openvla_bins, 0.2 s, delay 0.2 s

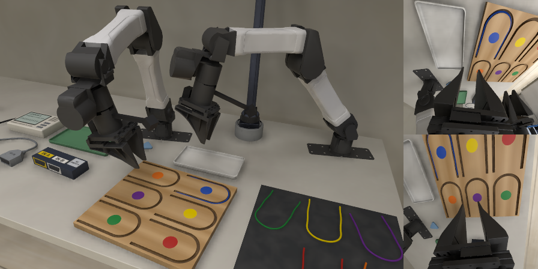R -149 62 700, 23 84 50, -36 54 -76, 30. L 12 9 789, -26 85 45, -43 32 -84, 30. Camera 522, 0 -87 -49

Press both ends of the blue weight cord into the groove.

done
